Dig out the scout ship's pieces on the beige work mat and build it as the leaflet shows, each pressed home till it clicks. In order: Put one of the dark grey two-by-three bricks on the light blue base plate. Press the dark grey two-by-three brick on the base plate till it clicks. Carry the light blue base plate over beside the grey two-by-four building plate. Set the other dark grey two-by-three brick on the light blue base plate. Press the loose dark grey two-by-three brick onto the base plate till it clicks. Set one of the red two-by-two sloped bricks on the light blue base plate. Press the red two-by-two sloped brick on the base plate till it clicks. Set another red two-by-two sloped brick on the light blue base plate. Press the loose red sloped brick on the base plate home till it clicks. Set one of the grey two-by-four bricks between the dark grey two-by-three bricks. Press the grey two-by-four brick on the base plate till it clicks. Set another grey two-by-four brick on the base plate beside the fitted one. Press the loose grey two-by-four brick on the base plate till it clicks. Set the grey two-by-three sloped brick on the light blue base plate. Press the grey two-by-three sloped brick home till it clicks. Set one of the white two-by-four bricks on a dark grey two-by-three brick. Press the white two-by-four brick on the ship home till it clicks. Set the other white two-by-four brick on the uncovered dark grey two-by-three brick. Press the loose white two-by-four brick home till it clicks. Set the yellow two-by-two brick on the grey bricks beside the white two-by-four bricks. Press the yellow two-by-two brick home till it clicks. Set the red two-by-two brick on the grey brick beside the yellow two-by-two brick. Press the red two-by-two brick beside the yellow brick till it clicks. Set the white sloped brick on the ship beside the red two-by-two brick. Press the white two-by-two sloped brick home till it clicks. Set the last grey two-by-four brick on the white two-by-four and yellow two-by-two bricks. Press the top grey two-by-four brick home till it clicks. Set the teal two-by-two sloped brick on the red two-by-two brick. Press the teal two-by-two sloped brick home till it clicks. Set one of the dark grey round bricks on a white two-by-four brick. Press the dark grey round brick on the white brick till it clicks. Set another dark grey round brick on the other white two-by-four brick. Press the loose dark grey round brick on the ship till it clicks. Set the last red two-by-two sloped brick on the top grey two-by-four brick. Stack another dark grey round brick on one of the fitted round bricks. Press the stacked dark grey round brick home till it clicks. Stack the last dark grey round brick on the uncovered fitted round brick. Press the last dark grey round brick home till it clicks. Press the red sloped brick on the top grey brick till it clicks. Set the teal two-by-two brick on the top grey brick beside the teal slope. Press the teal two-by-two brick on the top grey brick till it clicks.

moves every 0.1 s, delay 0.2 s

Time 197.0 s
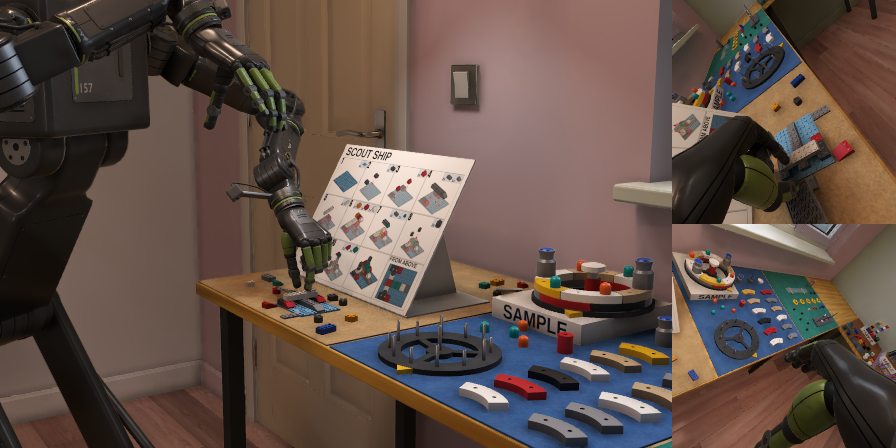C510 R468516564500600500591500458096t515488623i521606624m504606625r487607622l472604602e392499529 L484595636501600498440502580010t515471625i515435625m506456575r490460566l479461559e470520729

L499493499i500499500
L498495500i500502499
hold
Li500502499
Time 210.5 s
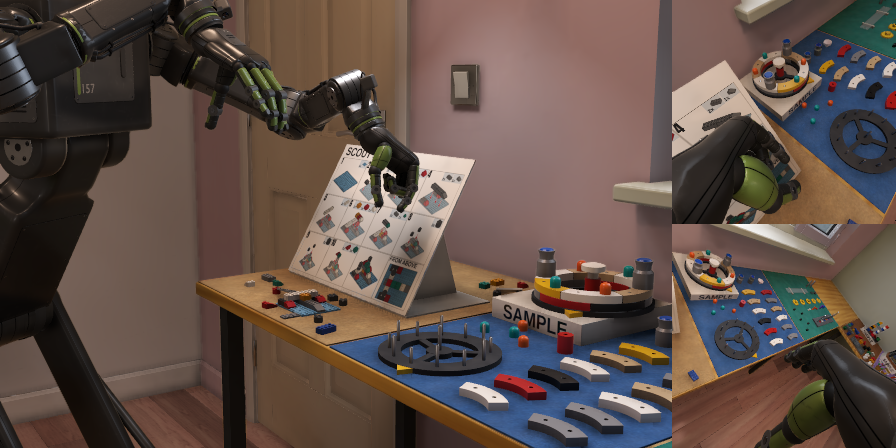C510 R468516564500600500591500458096t515488623i521606624m504606625r487607622l472604602e392499529 L527551615479585451403476499012t515473624i515434626m506456574r490460566l479461559e477518707

L514465519491516498500
L511466524492517497500
L508468528492517497500
L505469534492516496500
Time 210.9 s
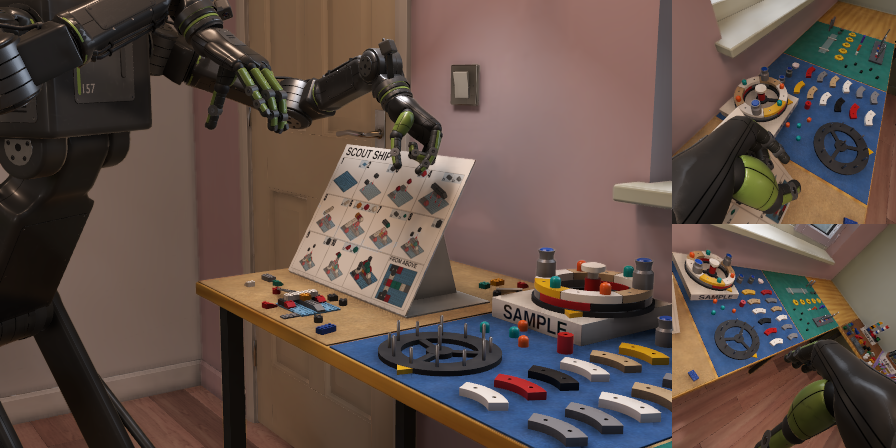C510 R468516564500600500591500458096t515488623i521606624m504606625r487607622l472604602e392499529 L534536622468578446406479525012t515473624i515434626m506456574r490460566l479461559e479513714

L502471539492516495500
L498476546493516494500e495493526
L496481551493514492500
L495488554493511491500
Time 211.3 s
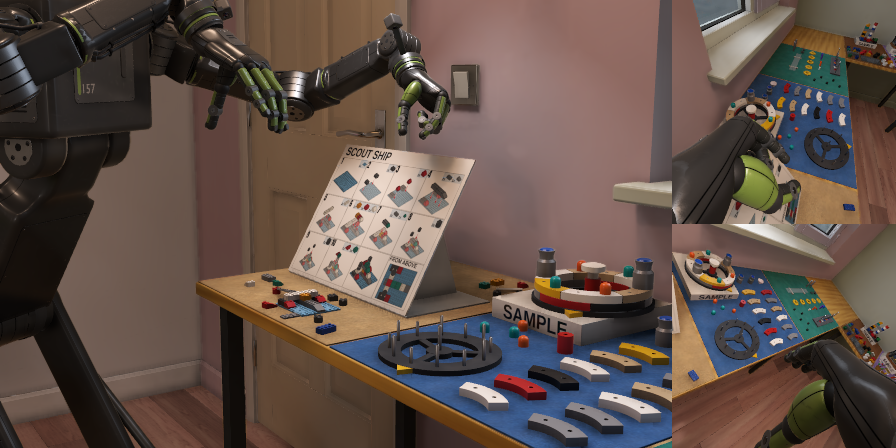C510 R468516564500600500591500458096t515488623i521606624m504606625r487607622l472604602e392499529 L536523638460574445413490549012t515473624i515434626m506456574r490460566l479461559e477510724

L495496554494509490500
L496504554496507488500
L497512552497505487500
L499520549498502487500
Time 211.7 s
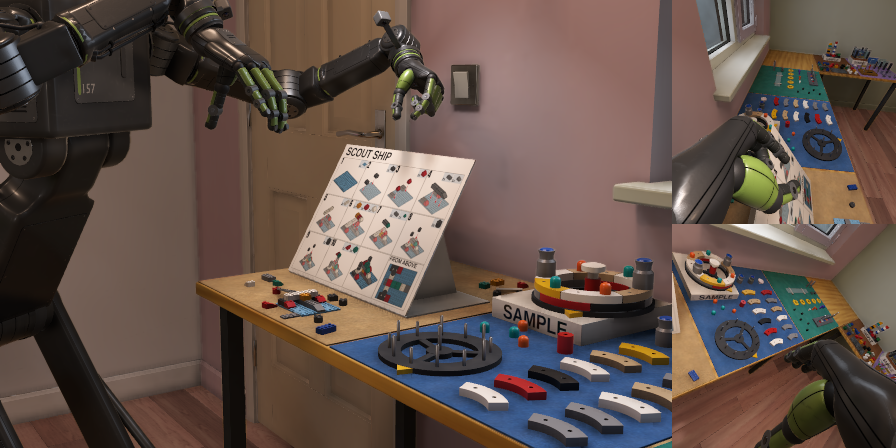C510 R468516565500600500591500458096t515488623i521606624m504606625r487607622l472604602e392499529 L534519661463574444422507562012t515473624i515434626m506456574r490460566l479461559e469511739

L501525547499500487500
L503530543501500487500
L504533540503499486500e481505518
L505536537505498487500e483505514
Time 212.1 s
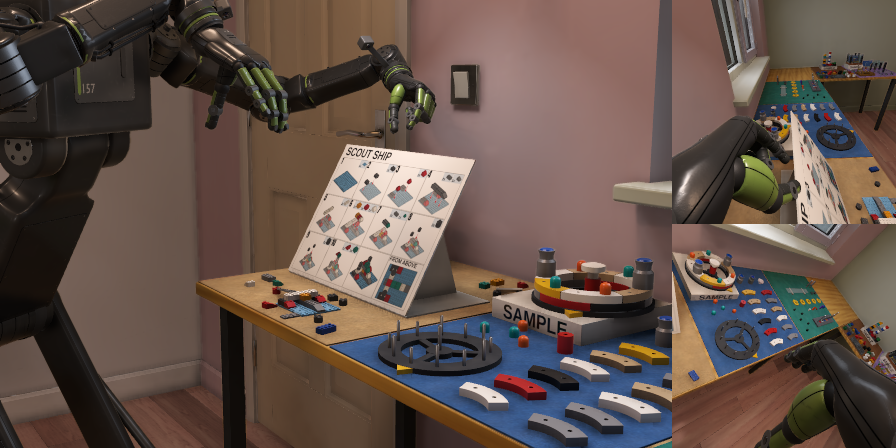C510 R468516565500600500591500458096t515488623i521606624m504606625r487607622l472604602e392499529 L535529683477579443426524563012t515473624i515434626m506456574r490460566l479461559e459514751

L506538535506498487500e485506510
L506539533508497487500e486507508
L506540533511497488500
L505540532513497489500
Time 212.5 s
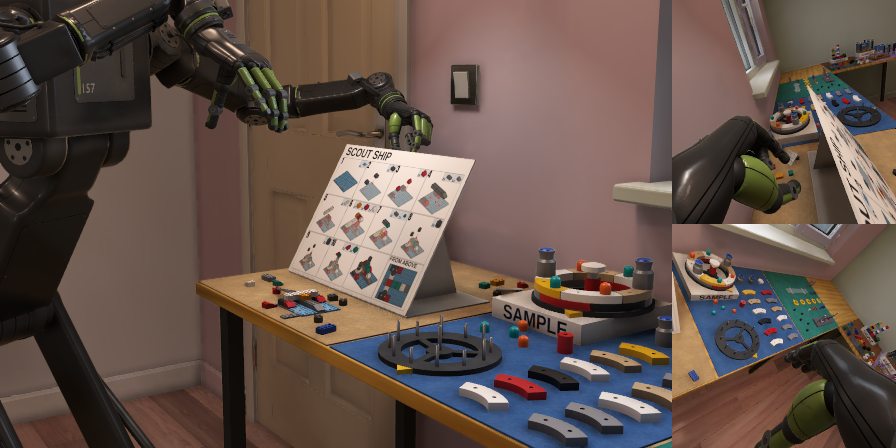C510 R468516565500600500591500458096t515488623i521606624m504606625r487607622l472604602e392499529 L538546700495586450430533563012t515473624i515434626m506456574r490460566l479461559e451517756

L503540531514497490500
L502539530516496491500
L501537529517496492500
L499535528517496494500
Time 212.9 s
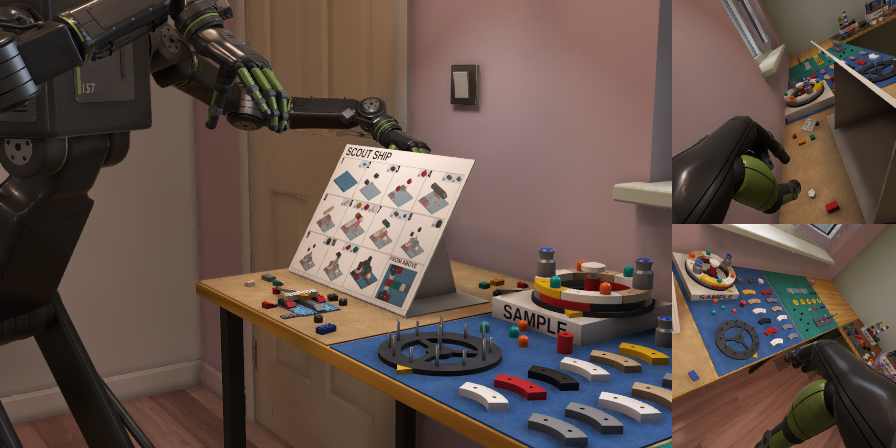C510 R468516565500600500591500458096t515488623i521606624m504606625r487607622l472604602e392499529 L541565715511594468432531566012t515473624i515434626m506456574r490460566l479461559e447520758

L497533528518496495500
L496530528518496495500
L495529527518495496500
L493527527518495497500e497492506
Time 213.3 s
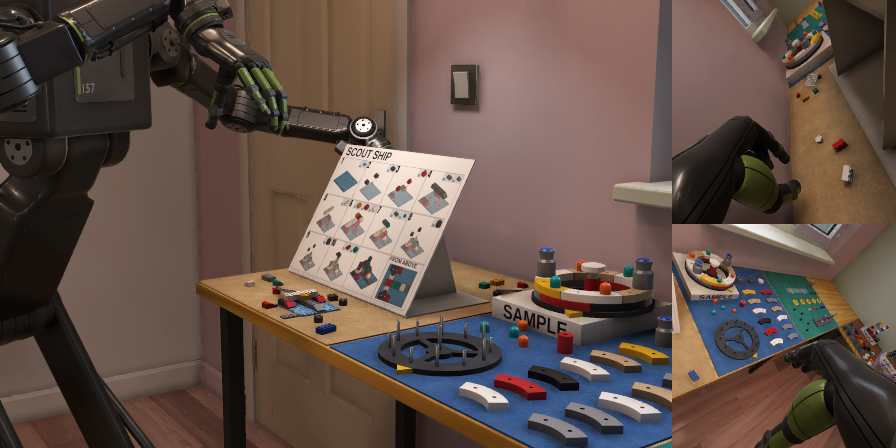C510 R468516565500600500591500458096t515488623i521606624m504606625r487607622l472604602e392499529 L541581729520598495430518569012t515473624i515434626m506456574r490460566l479461559e443520760

L492525527517495497500
L493519522514496497500
L494513515510497498500
L496506507506498499500
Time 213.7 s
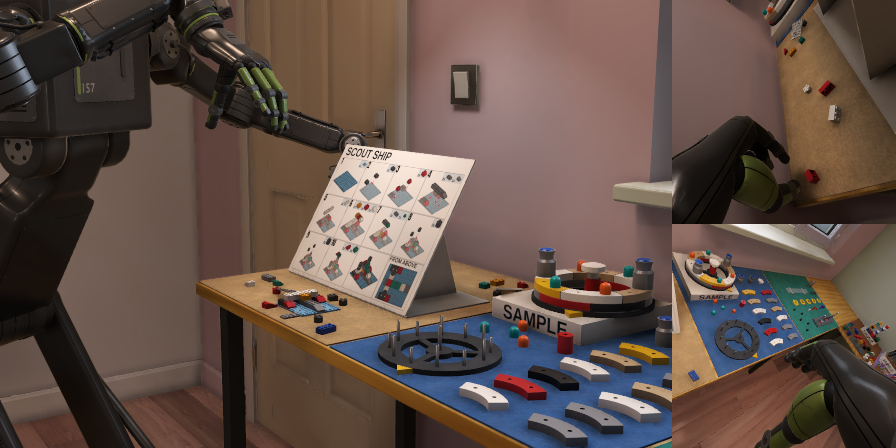C510 R468516565500600500591500458096t515488623i521606624m504606625r487607622l472604602e392499529 L538593742524595521426504567012t515473624i515434626m506456574r490460566l479461559e442518762

hold
hold
hold
L499498500
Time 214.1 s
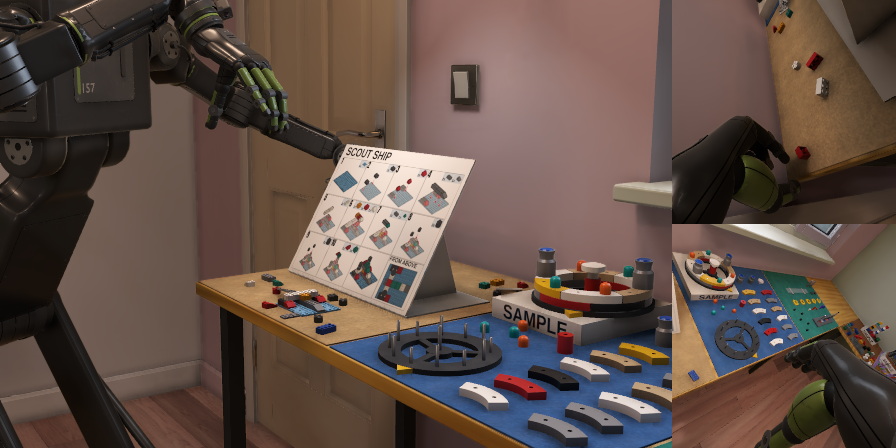C510 R468516565500600500591500458096t515488623i521606624m504606625r487607622l472604602e392499529 L537595745524593529424500565012t515473624i515434626m506456574r490460566l479461559e442518762

L499499500
L499504500
L499509501
L499508501
L498504500
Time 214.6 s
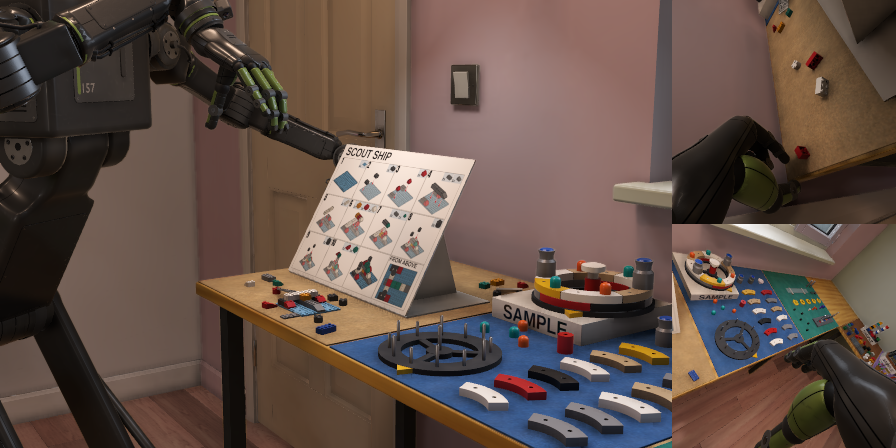C510 R468516565500600500591500458096t515488623i521606624m504606625r487607622l472604602e392499529 L537597745524593528424500565012t515473624i515434626m506456574r490460566l479461559e442519761

L497501497
L496499496
L495497495
L495495494
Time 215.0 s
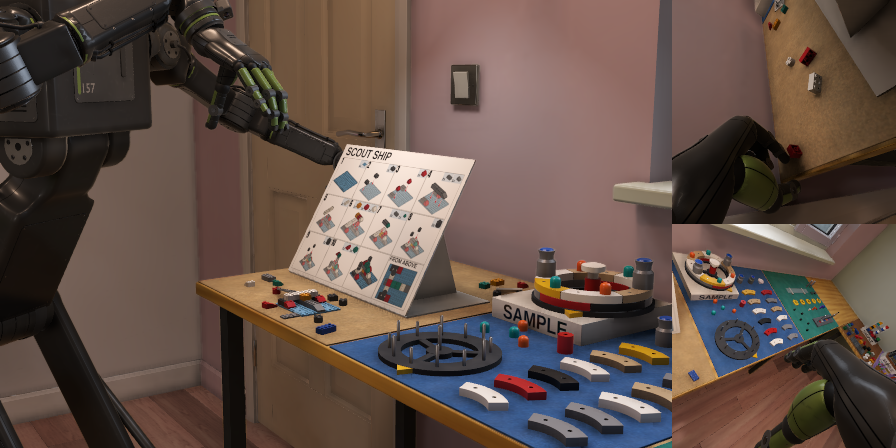C510 R468516565500600500591500458096t515488623i521606624m504606625r487607622l472604602e392499529 L537599745524593528424500565012t515473624i515434626m506456574r490460566l479461559e441520761

L495495493
L494496493
L493497494
L495497494500499500500
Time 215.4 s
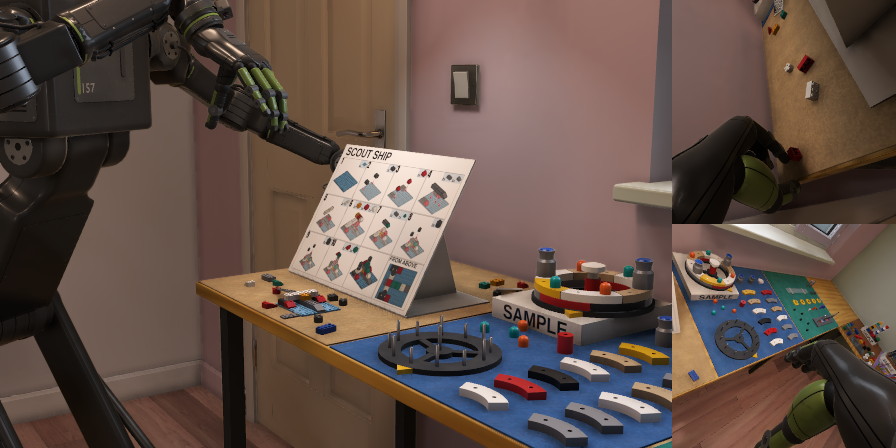C510 R468516565500600500591500458096t515488623i521606624m504606625r487607622l472604602e392499529 L535598742524593528424500565012t515473624i515434626m506456574r490460566l479461559e440519762

L498495493498497502500
L502493493495495504500
L506493492493493505500
L507495491492493506500
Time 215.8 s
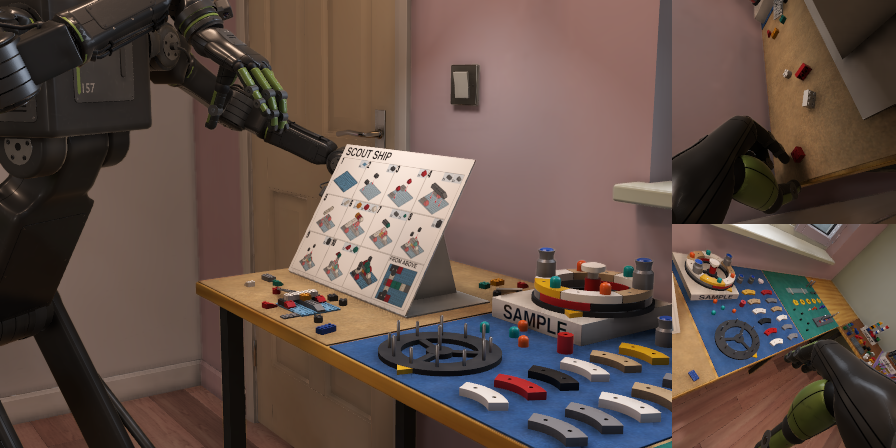C510 R468516565500600500591500458096t515488623i521606624m504606625r487607622l472604602e392499529 L534597739522594527422500563012t515473624i515434626m506456574r490460566l479461559e441519762

L504497493495496504500
hold
hold
L499498500500500500500
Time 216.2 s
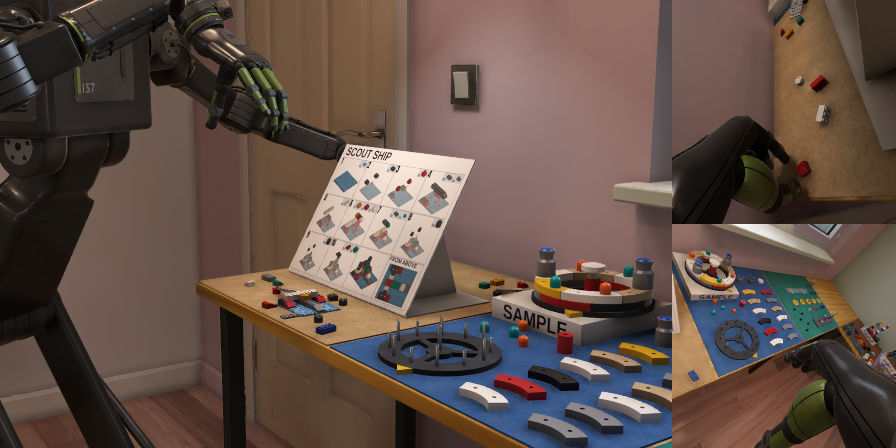C510 R469516565500600500591500458096t515488623i521606624m504606625r487607622l472604602e392499529 L536596736513597520418500557012t515473624i515434626m506456574r490460566l479461559e443521760

hold
hold
hold
hold
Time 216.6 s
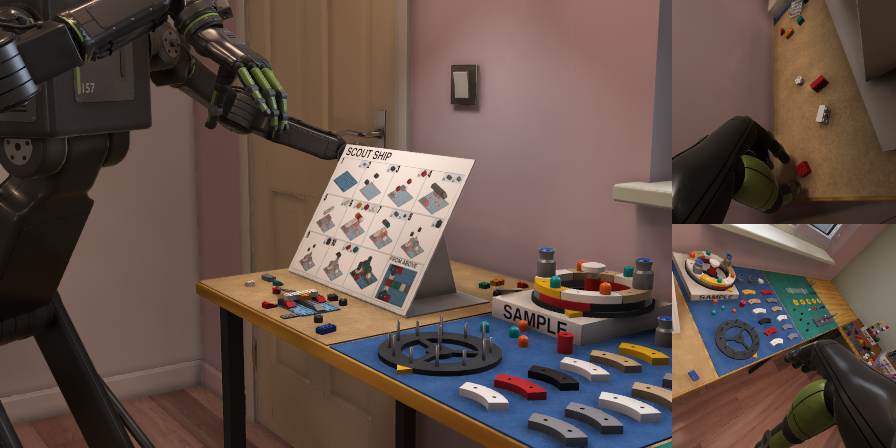C510 R468516565500600500591500458096t515488623i521606624m504606625r487607622l472604602e392499529 L536596736513597520418499557012t515473624i515434626m506456574r490460566l479461559e443521759

L498498499
hold
L499498499
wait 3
L497501498498500501500
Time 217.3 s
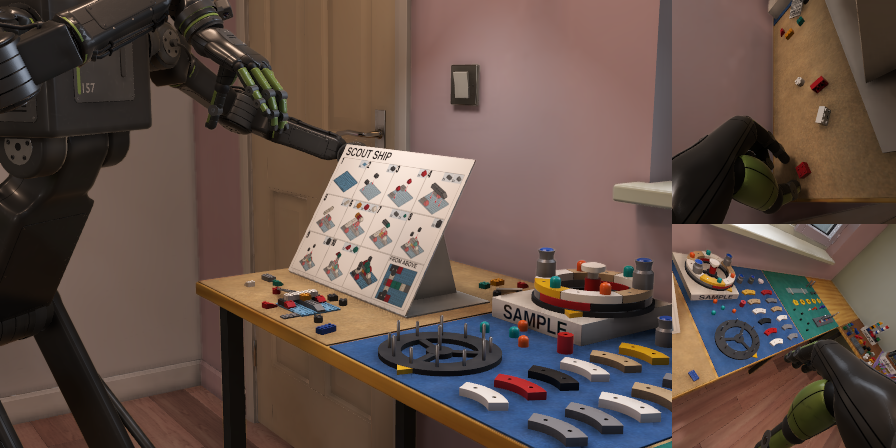C510 R468516565500600500591500458096t515488623i521606624m504606625r487607622l472604602e392499529 L536596736513597520418499557012t515473624i515434626m506456574r490460566l479461559e443521759

L496504497497501502500
L497507497
L498508498
L498508500
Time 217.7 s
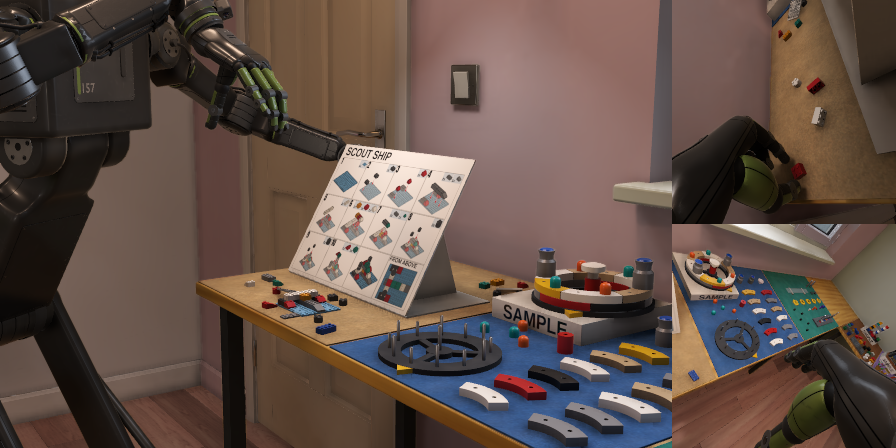C510 R468516565500600500591500458096t515488623i521606624m504606625r487607622l472604602e392499529 L536598735512598517418499558012t515473624i515434626m506456574r490460566l479461559e443522758

L499506501
L499503500
hold
Lt500499500
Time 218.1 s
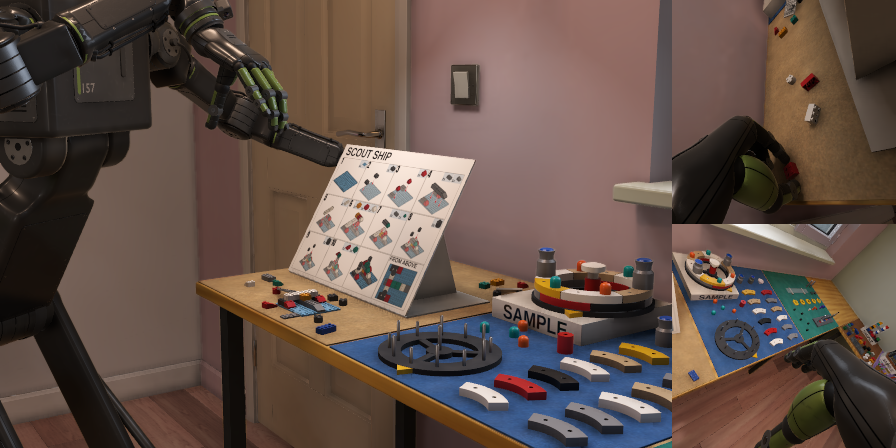C510 R468516565500600500591500458096t515488623i521606624m504606625r487607622l472604602e392499529 L536601735512598517418500558012t515473624i516435625m506456574r490460566l479461559e443524757

hold
Lt500494500i500504500
Li500505500
Lt500494500
L498500500t500495500i501506500
Lt500495500i501507500
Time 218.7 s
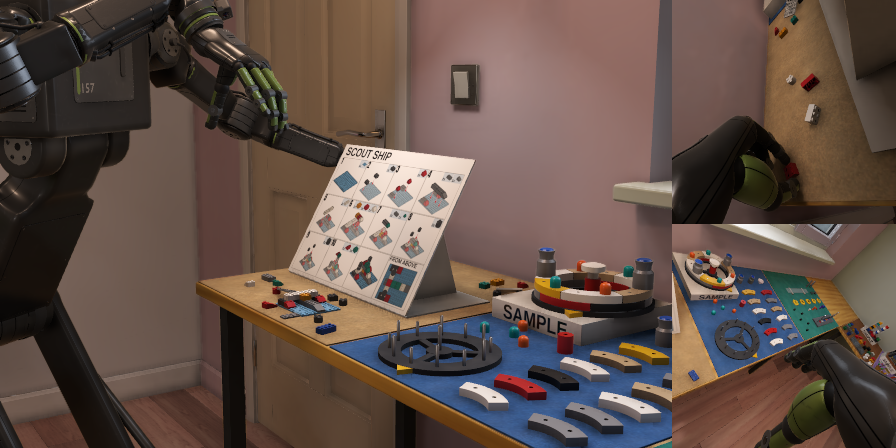C510 R468516565500600500591500458096t515488623i521606624m504606625r487607622l472604602e392499529 L536601735512598517418500558006t515468625i515437626m506456574r490460566l479461559e443524757

Lt500497499i500505499
Lt501492497i502509496m500500498r500500498l500500499
Lt501487495i502514494m500500497r500500497l500500497
Lt501485495i502514495
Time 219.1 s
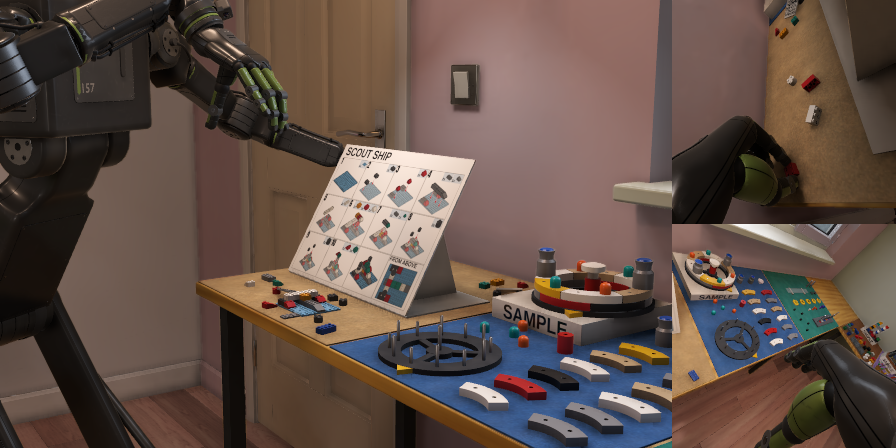C510 R468516565500600500591500458096t515488623i521606624m504606625r487607622l472604602e392499529 L536601735512598517418500558004t515467625i515439627m506456574r490460566l479461559e443524757

Li502514495m500500497r500500497
Lt502485495m500500497r500500497l501499498
Lm500500497l501499498
Lm500500497r500500497l501499498
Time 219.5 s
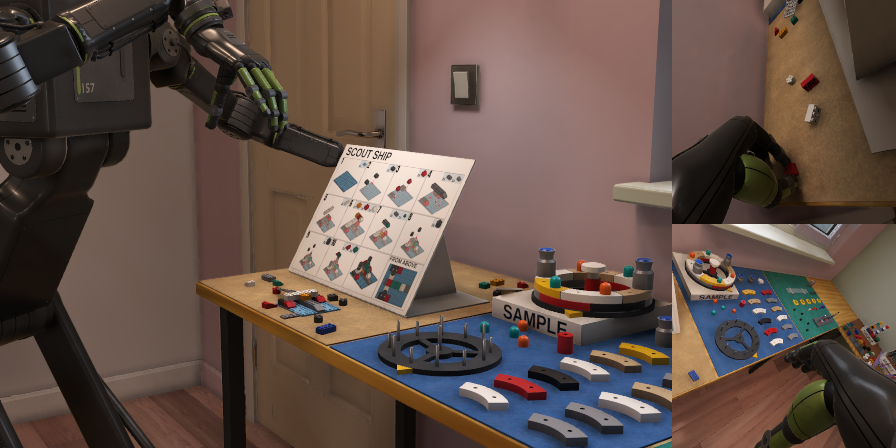C510 R468516565500600500591500458096t515488623i521606624m504606625r487607622l472604602e392499529 L536601735512598517418500558003t515466624i516440625m506456571r490460562l479461556e443524757

L498498500m500500497l500500498
L498493500m500500497r500499497l500500498
L499486499499501500500t502488496i502512496m500500497l500500498
L501481496498504499500t501492498i501508498m500500497l500499498
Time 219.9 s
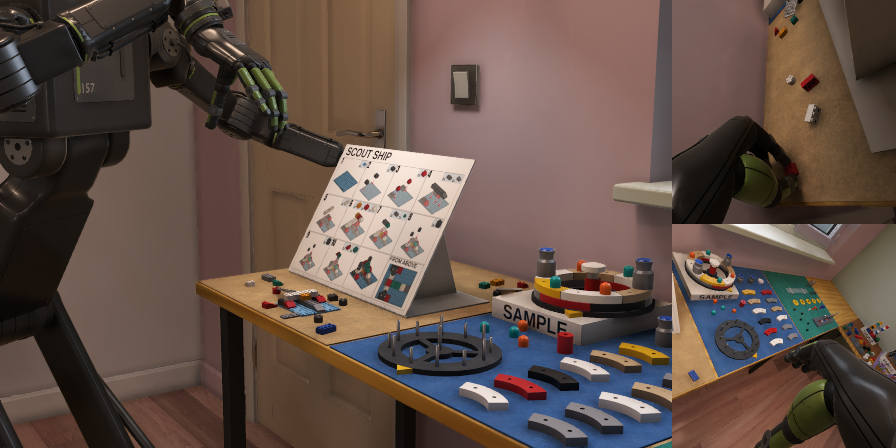C510 R468516565500600500591500458096t515488623i521606624m504606625r487607622l472604602e392499529 L535601735512598517418499558003t515466624i516440625m506456567r491460559l479460554e443524758

L503478493497507498500t501494498i501506498r499499499
L506470488495511497500r499498500l500499500
L508462483493515497500r499499500
L507456480492516497500m500500501l500500501
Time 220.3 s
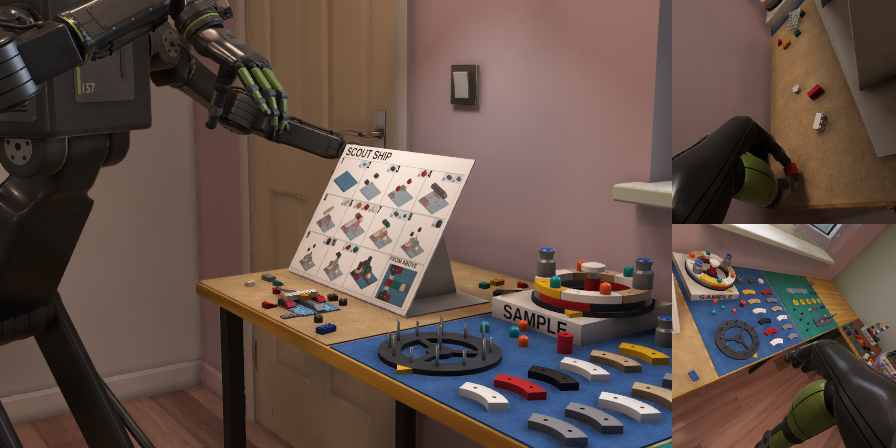C510 R468516565500600500591500458096t515488623i521606624m504606625r487607622l472604602e392499529 L537593733515598513423503563004t515466624i516440626m506456564r490459557l479459552e444520760

L506453479492516497500t501492498i501507498
L504452477493517497500t501493498
L502452475493516497500t501491498i501508498
L500452474493515498500t501493498i501507498
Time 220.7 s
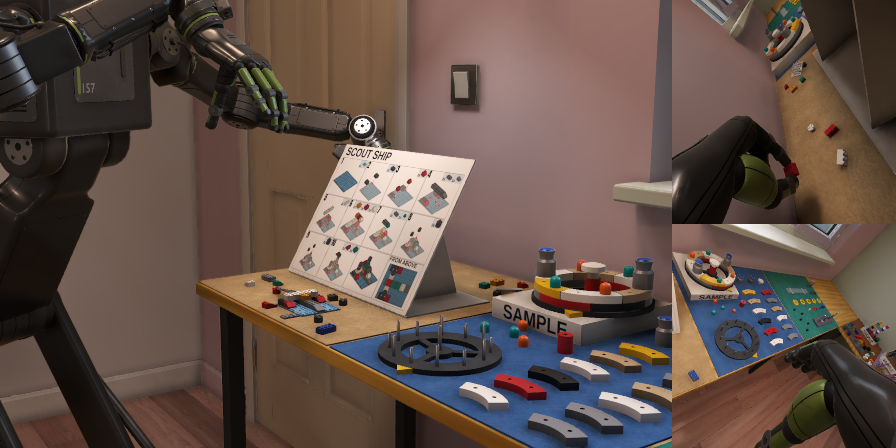C510 R468516565500600500591500458096t515488623i521606624m504606625r487607622l472604602e392499529 L541574724521598498440515579004t515466624i516440625m506456565r490458557l478459553e447518759

L498453473494515498500
L496454471494515498500e515493492
L494456469495515499500
L491458467496515499500
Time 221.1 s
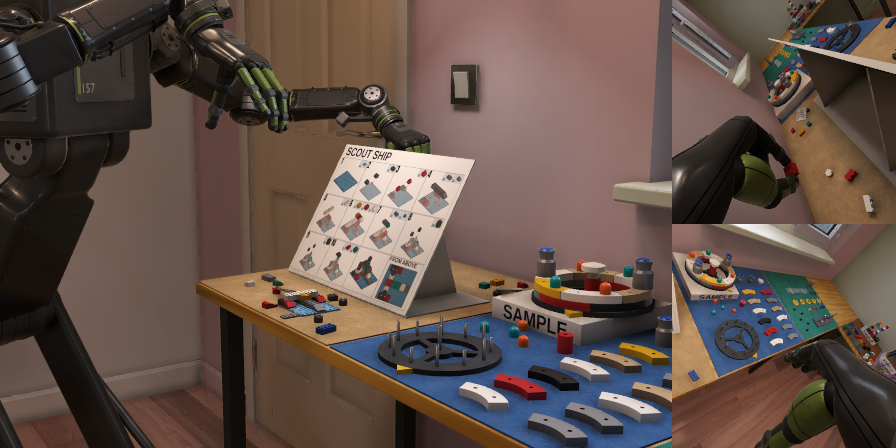C510 R468516565500600500591500458096t515488623i521606624m504606625r487607622l472604602e392499529 L542554712522596483461525589004t515466624i516440625m506456565r490458557l478459553e452515756

L488461464497515499500
L484466461497515499500
L481471459498515499500
L478479457500516499500
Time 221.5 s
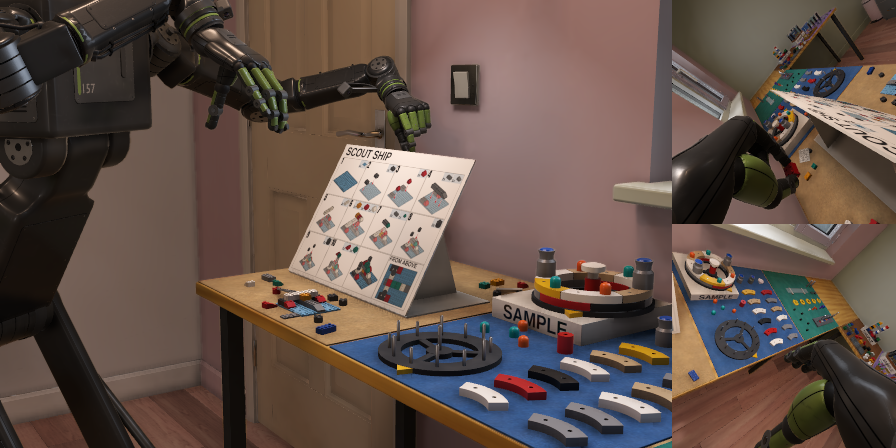C510 R468516565500600500591500458096t515488623i521606624m504606625r487607622l472604602e392499529 L538536696519594473482530594004t515466624i516440625m506456565r490458557l478459553e459513751

L475486455501516498500
L472495454502516498500
L470503455503516498500e510506482
L469512457504515498500
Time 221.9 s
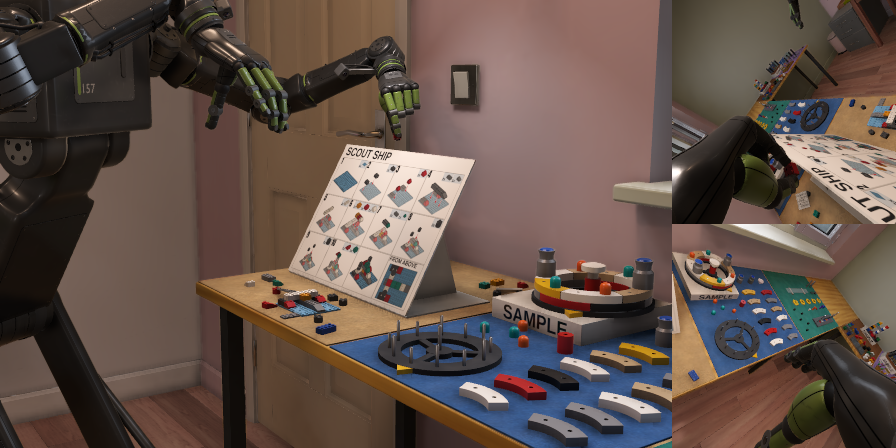C510 R468516565500600500591500458096t515488623i521606624m504606625r487607622l472604602e392499529 L530529679514594469503531595004t515466624i516440625m506456565r490458557l478459553e463514746

L469519460504514498500
L470525462504514498500
L471529464505514497500
L472532467505513496500
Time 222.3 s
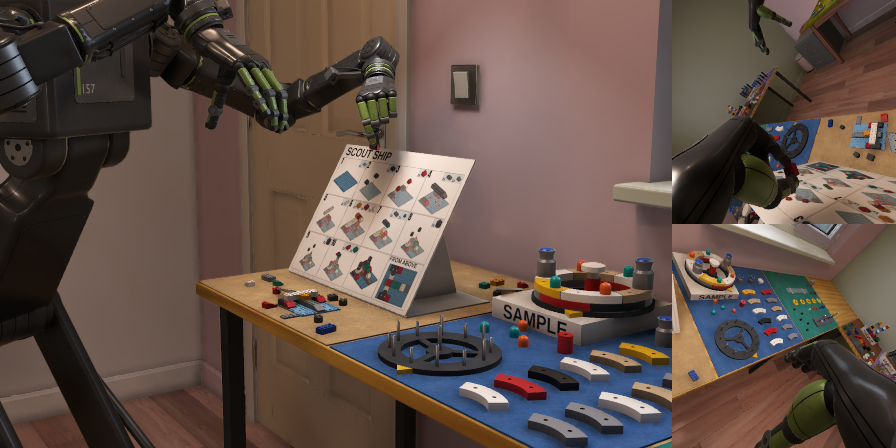C510 R468516565500600500591500458096t515488623i521606624m504606625r487607622l472604602e392499529 L516535658510596473528524593004t515466624i516440625m506456565r490458557l478459553e467520736

L473535469504512496500
L475537471504512497500
L476539473504512497500
L477541475504512496500
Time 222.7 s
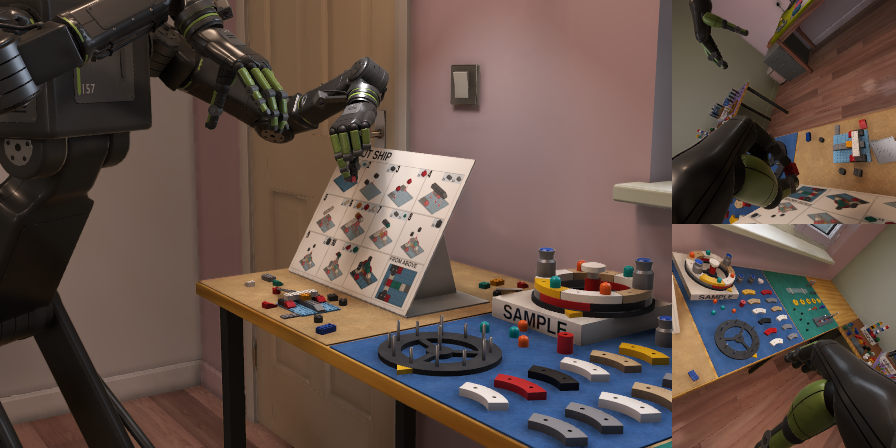C510 R468516564500600500591500458096t515488623i521606624m504606625r487607622l472604602e392499529 L505550643510597478547515587004t515466624i516440625m506456565r490458557l478459553e468527727

L478542476504513496500
L479543477504513496500
L480545478503513496500i501508498
L483546480503515496500
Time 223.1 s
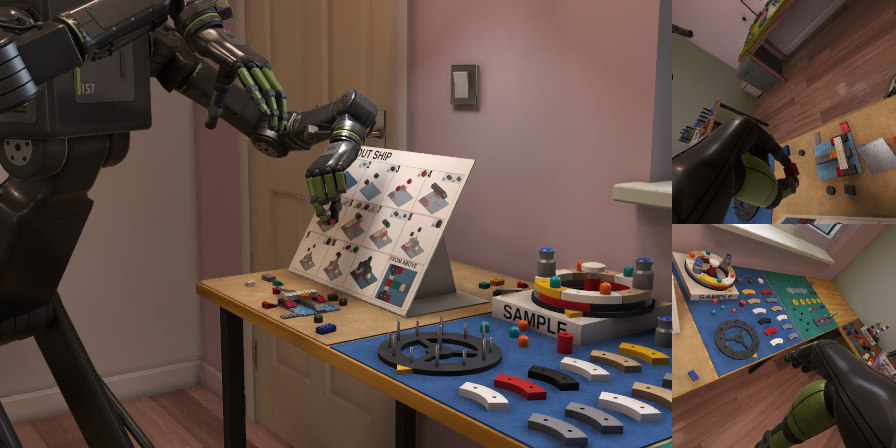C510 R468516564500600500591500458096t515488623i521606624m504606625r487607622l472604602e392499529 L496567634511598481562508578004t515466624i516440625m506456565r490458557l478459553e467532720

L486544482502516497500t500491498i501509498m500500499l500500499
L491534487501513498500t501490497i502511496r500499499
L496522493501510499500t501488497i502512496
L498509498t501490497i502510496m500499499r500499499
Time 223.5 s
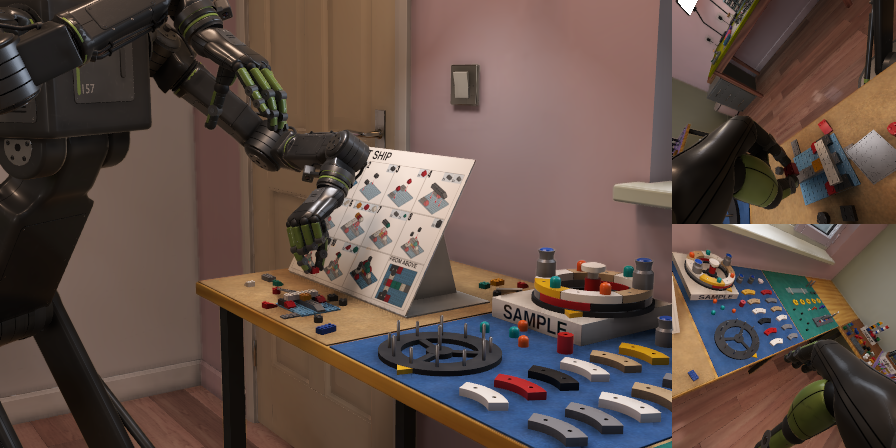C510 R468516564500600500591500458096t515488623i521606624m504606625r487607622l472604602e392499529 L488589624512598483579501561004t515466624i515440626m506456564r490458557l478459552e465538705

Lt501493498i501506498
L499499501m501500500l501500500
Lm500501501r500501501
Ll501500501
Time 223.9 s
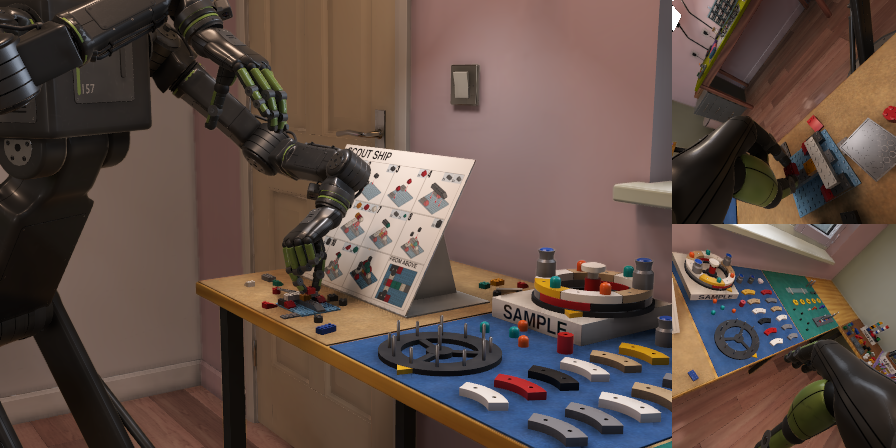C510 R468516564500600500591500458096t515488623i521606624m504606625r487607622l472604602e392499529 L488593622512598483583500556004t515466624i516440625m506455563r490457557l478459552e465538703

L500501502499500500500
L501503503
L501505503
L500505502
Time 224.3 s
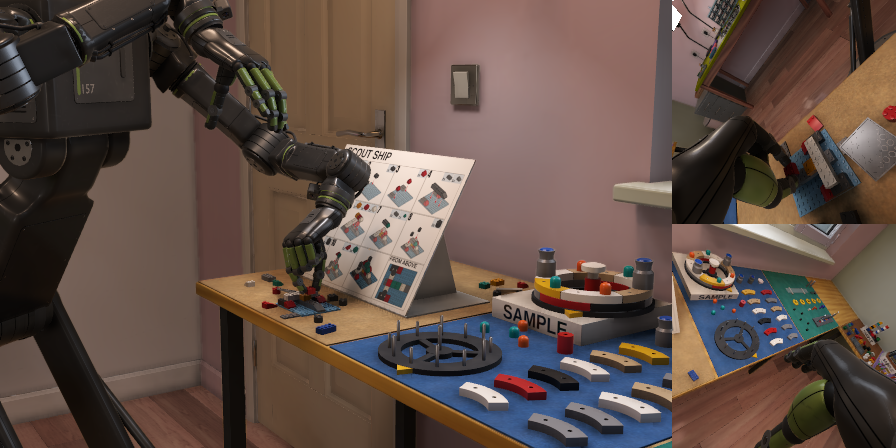C510 R468516564500600500591500458096t515488623i521606624m504606625r487607622l472604602e392499529 L488594623511598483583500556004t515466624i516440625m506456564r490458558l479459552e464539703

L498505501
L498504502
L499502502
L500502502
